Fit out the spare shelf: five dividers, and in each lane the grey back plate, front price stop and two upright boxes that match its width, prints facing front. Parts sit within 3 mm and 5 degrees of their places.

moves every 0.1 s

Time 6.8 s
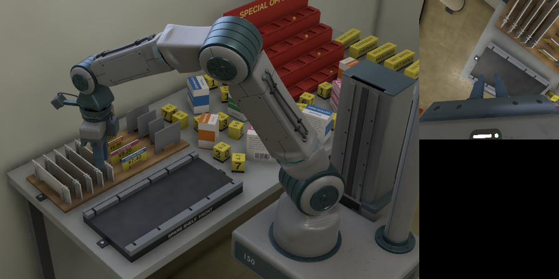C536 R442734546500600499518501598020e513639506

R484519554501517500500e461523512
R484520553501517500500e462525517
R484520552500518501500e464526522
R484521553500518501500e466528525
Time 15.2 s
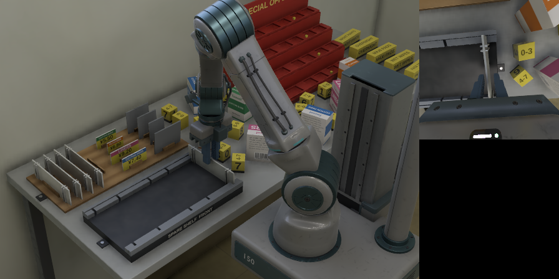C536 R505766592500600500573500569020e512641534

R484471500
R468477501
R454482501
R446487502
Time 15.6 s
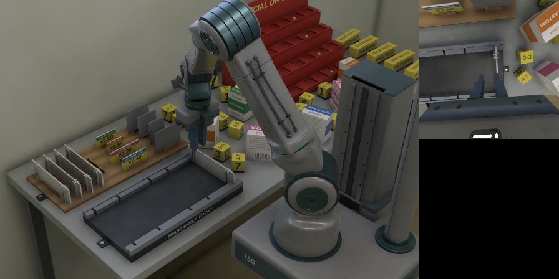C536 R494756592500600500573500569020e512640528

R442492503e473516493
R442495503e471519495
R442497502e471521497
R442500502e471522500
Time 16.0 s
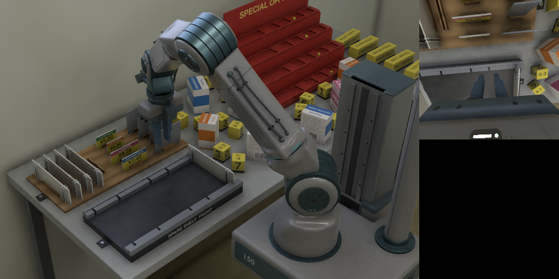C536 R470753593500600500573500569020e501647526

R442502502e471524502
R442504502e472526504
R442506502e473529506
R443508503e473532508
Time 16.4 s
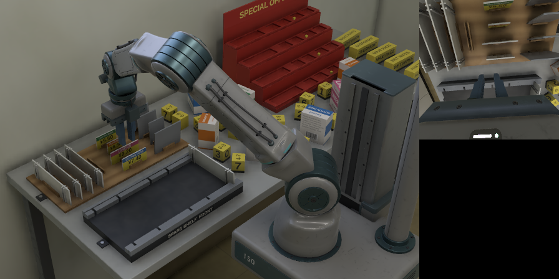C536 R447754594500600500573500569020e489658527

R443511503
R445515503
R449519502
R462522502
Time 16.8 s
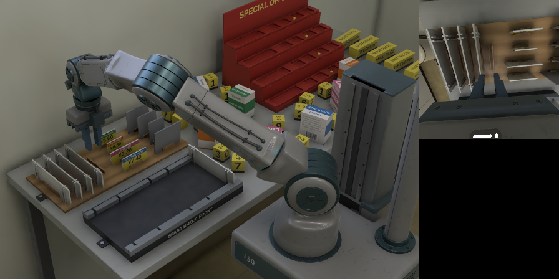C536 R425760595501600500573500569020e479673532

R476521501
R490514501
hold
hold
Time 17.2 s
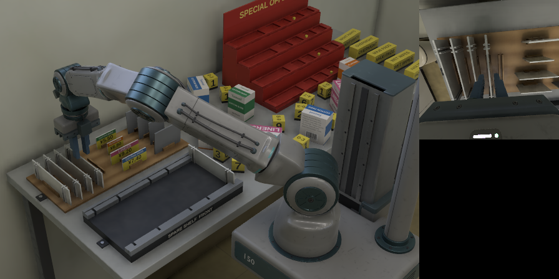C536 R418766595500600500573500569020e475680534

hold
hold
R500505500
R500510500500499501500
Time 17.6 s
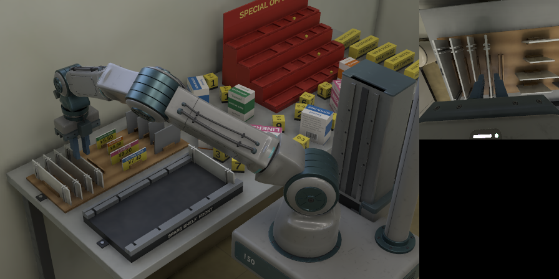C536 R418767595500600500572500569020e475680534

R500516500
R500518500500500500500
R501517500
R501513500
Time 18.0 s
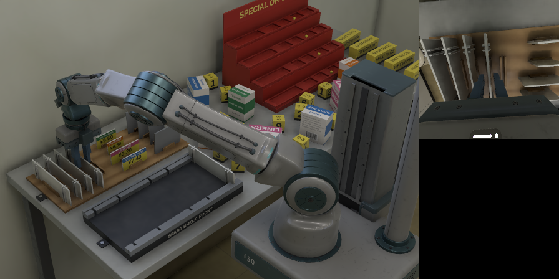C536 R418774595500600500572500569020e474683535

hold
hold
R500500500
R500500500500500500480
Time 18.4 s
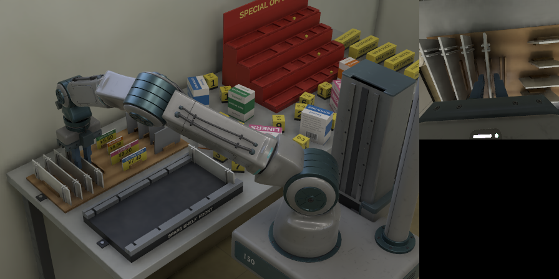C536 R418775595500600500572500569019e474683535

hold
hold
hold
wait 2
R500486500
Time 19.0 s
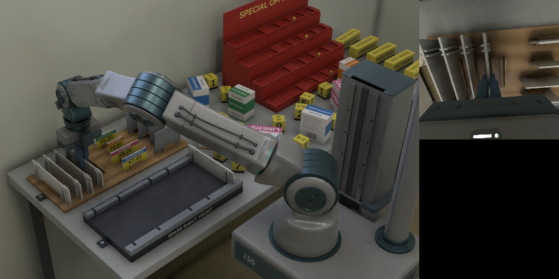C536 R418775595500600500572500569003e474683535

R502473500
R511466497
R522471494e512472485
R535475490501500500500e517464479
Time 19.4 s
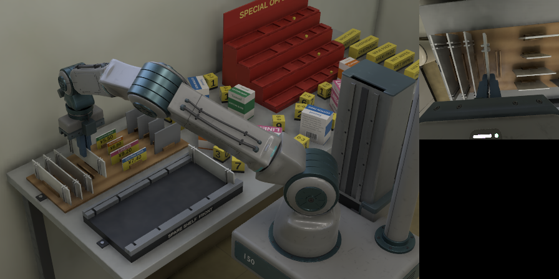C536 R422764594499600500572501569003e477675532

R545479487501500500500e523460477
R552483486501500501500e528459479
R553487486
R553491486
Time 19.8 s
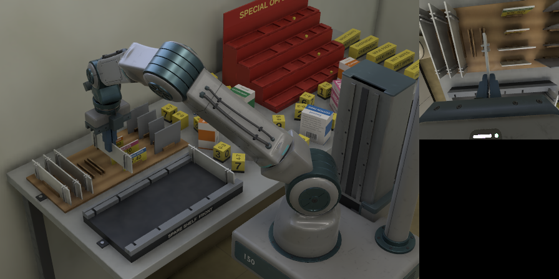C536 R442757589498600501572501569003e488659524

R554494485501500500500
R555497486
R554499485
R553502486501500500500
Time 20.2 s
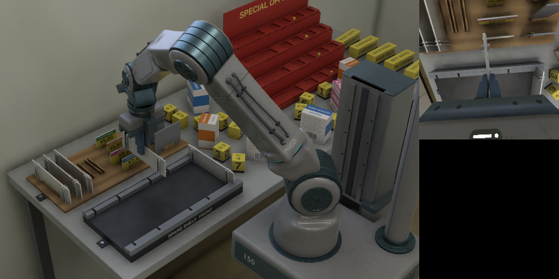C536 R464755583497600503572500569003e501646519

R553505486
R551510486
R546515487500500500500e520488501
R532519492
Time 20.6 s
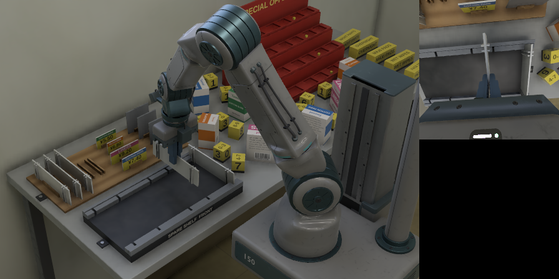C536 R484759578496600503572500569003e513639519

R519519495
R508513498
hold
R500500500
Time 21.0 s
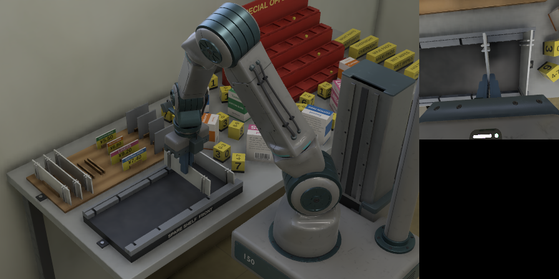C536 R489765576496600503572500569003e512639521

hold
hold
R500502500
R500505500501500501500
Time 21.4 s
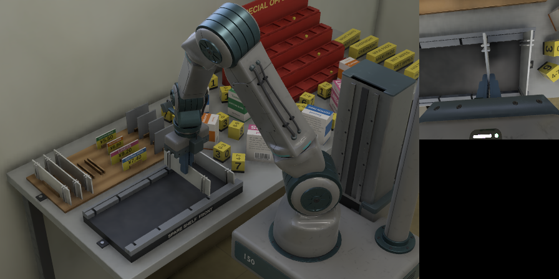C536 R489765576496600504572500569003e512639521

R500507500
R500507500
R501506500
R501505499
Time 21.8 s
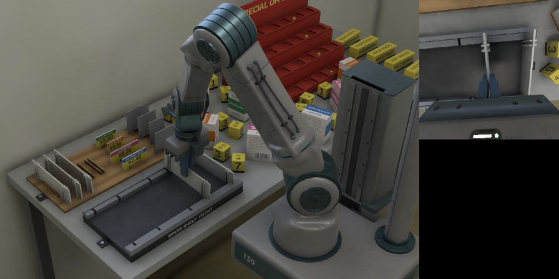C536 R489768576496600504572500569003e511640522

R500506499499500499500
R500507500498500498500
R499508501497500497500
R499508501497500497500
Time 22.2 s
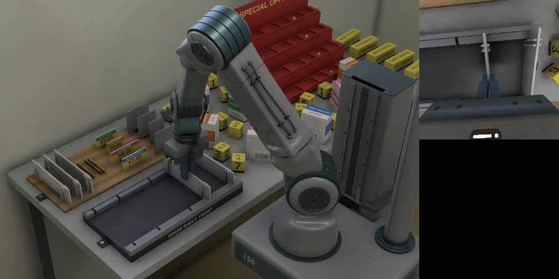C536 R489770576498600502572500569003e508642524

hold
R500502500
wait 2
R500500500
hold
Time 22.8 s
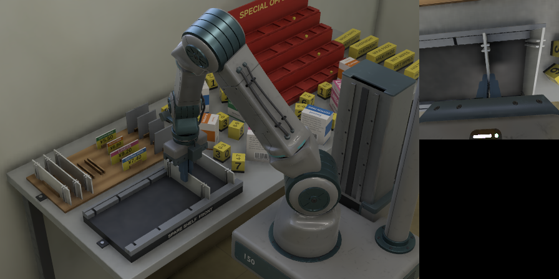C536 R489771577500600500572500569003e506643524

hold
hold
R500500500500500500517
hold
hold
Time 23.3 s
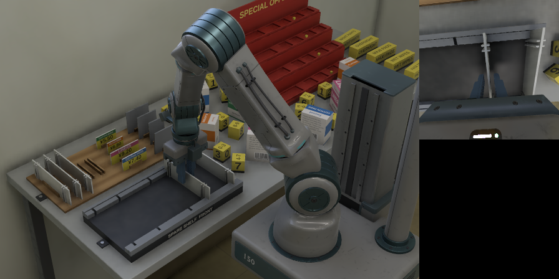C536 R489771576500600500572500569020e506644524

hold
hold
hold
hold
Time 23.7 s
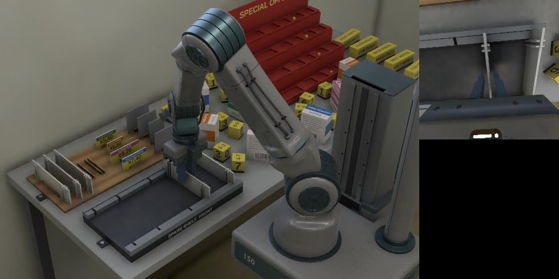C536 R489771577500600500572500569020e506644524

R500486500
R499473500
R496467500
R489471502
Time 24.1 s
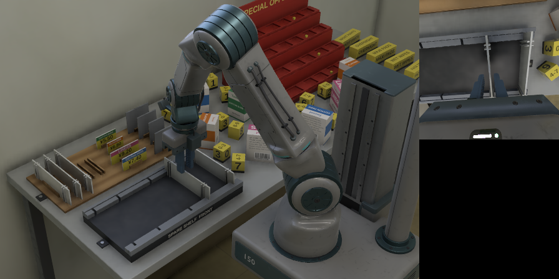C536 R488761577499600501572500569020e511640521

R475476505
R462481507
R452486508
R448491508
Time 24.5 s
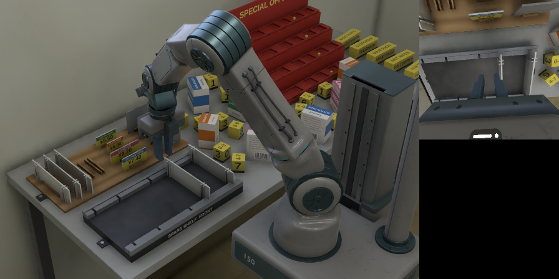C536 R472754579500600500572500569020e508642518

R447495509
R447497509
R447499509
R447501509
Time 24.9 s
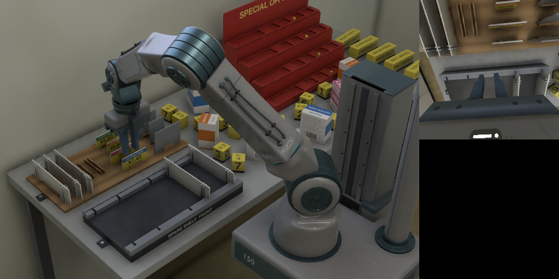C536 R451753583500600500572500569020e496650519

R447504510e469530508
R447506509e470533510
R448509509e472535513
R449511509e474536516
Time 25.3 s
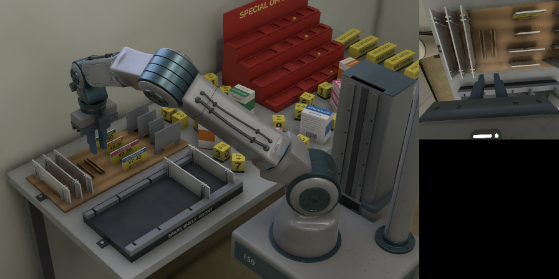C536 R430756587500600500572500569020e484664523

R451515509e475539518
R455519508
R467522505
R480520503
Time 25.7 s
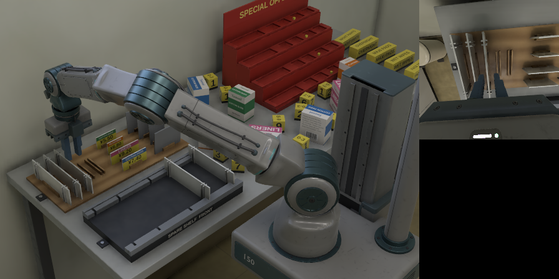C536 R413764589501600500572500569020e475679530

R492513502
hold
hold
hold
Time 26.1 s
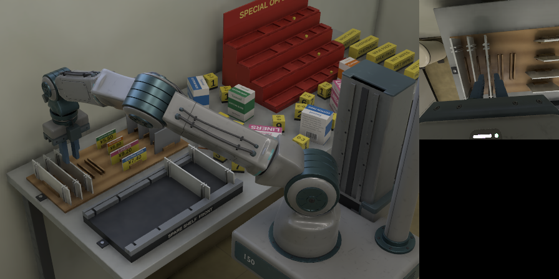C536 R412766590500600500572500569020e474682532

hold
R500505500
R500510500
R500516500
R500518500
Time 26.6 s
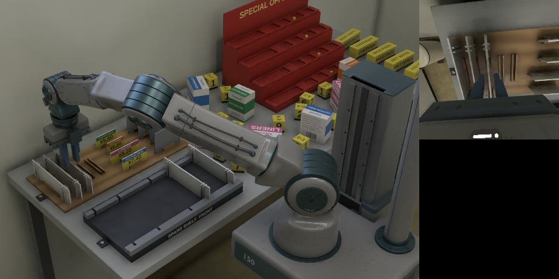C536 R412769590500600500572500569020e473684532

R500517500
R500513500
R500507500
hold
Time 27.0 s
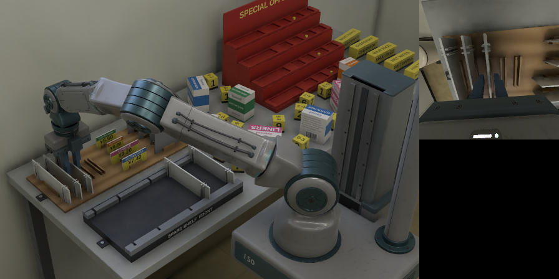C536 R412775590500600500572500569020e472686532

hold
R500499500500500500480
hold
hold
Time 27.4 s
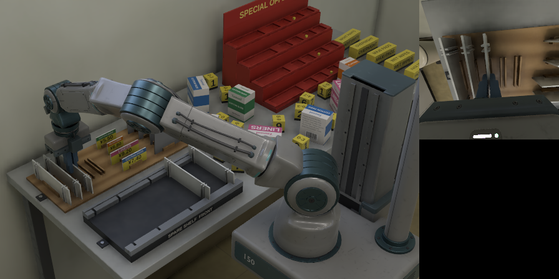C536 R412775590500600500572500569003e472686532

hold
hold
hold
R501487500
R502474499
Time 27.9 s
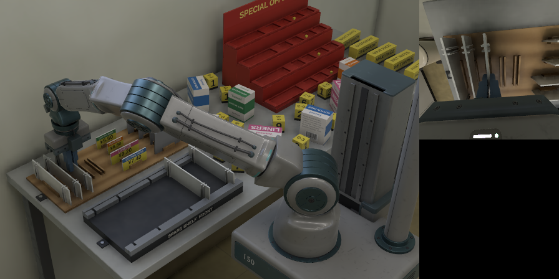C536 R412772590500600500572500569003e472685532

R509467496
R520471493
R532475489
R542478485500500501500e522459474
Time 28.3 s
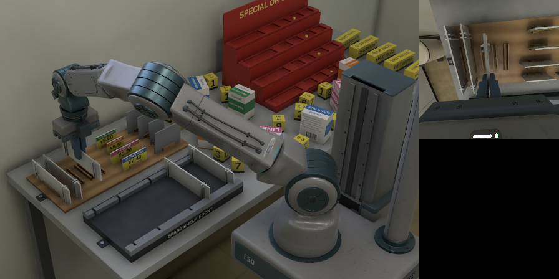C536 R421761586499600500572500569003e478673528

R548483482501500501500e525458472
R550487481
R551491482501500500500
R551493482
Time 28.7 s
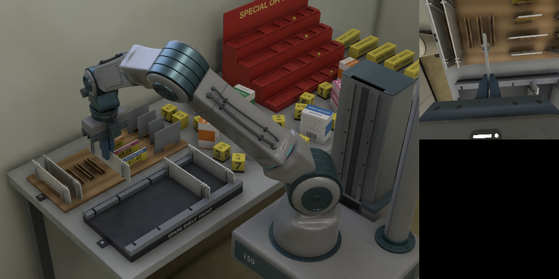C536 R442756579497600502572501569003e489657518

R551496482501500500500
R550499482
R550502482501500500500
R550505482
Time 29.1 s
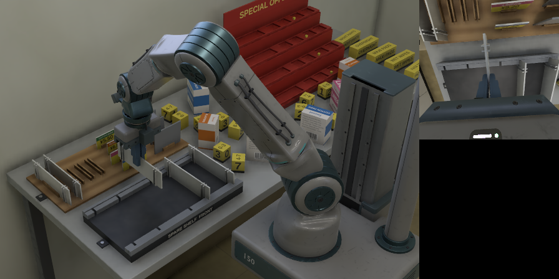C536 R462756572497600503572500569003e503645513

R548510482501500500500
R543515485
R530519489500500500500e508496501
R517520494
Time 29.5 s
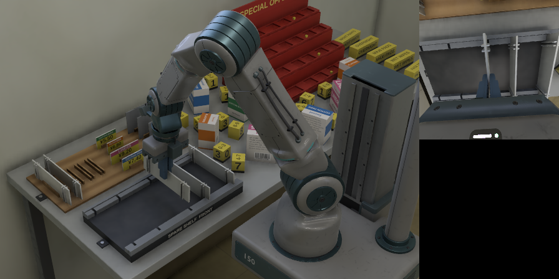C536 R477762566496600504572500569003e512639513

R507514498500500500500
hold
hold
hold
hold
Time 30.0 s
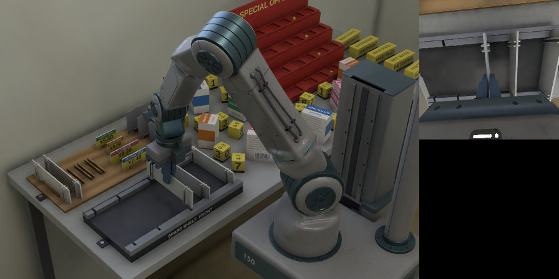C536 R478765566496600504572500569003e510640513

hold
R499502500
R499504500
R499506500
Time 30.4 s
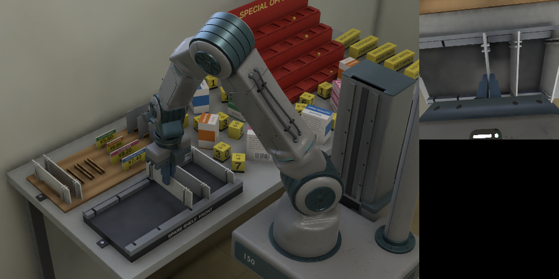C536 R478766566496600504572500569003e510641514

R500506500
R501506500
R501506499
R501507499499500499500
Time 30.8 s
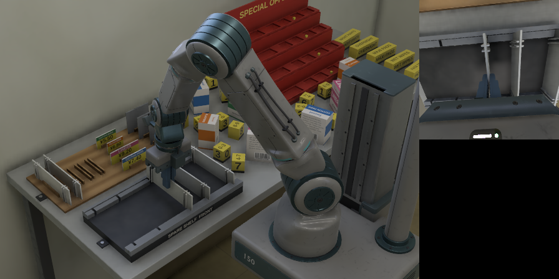C536 R478768566496600504572500569003e508641515

R500507500
R499508501498500498500
R499507501497500497500
R500505500
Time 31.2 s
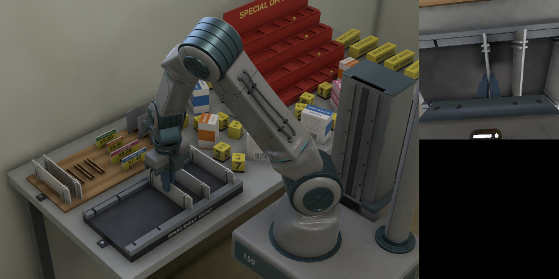C536 R478771566500600500572500569003e504644516

R500502500
hold
hold
R500501500500500500517
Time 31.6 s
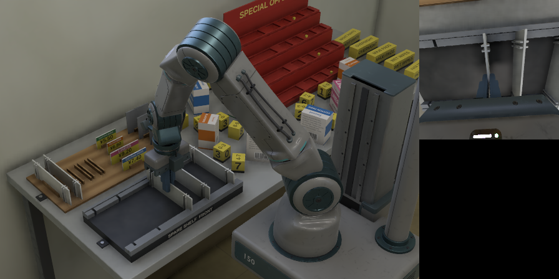C536 R478771566500600500572500569003e504644516

hold
hold
hold
R500499500
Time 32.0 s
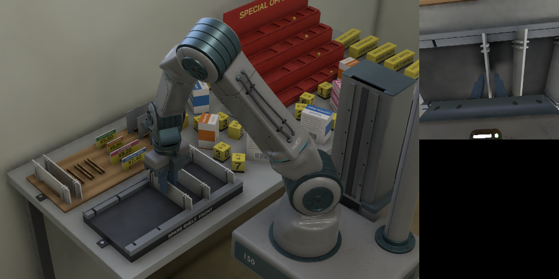C536 R478772566500600500572500569020e503645516

hold
hold
hold
R500485500
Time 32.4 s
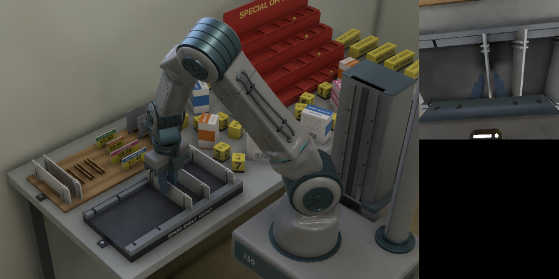C536 R478771566500600500572500569020e504644516

R499471500
R494464502
R486469504
R470476508
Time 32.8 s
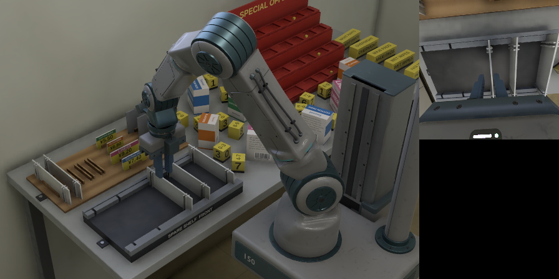C536 R474758567500600500572500569020e510640513

R456481510
R448487513
R445492514
R444497514e465528505
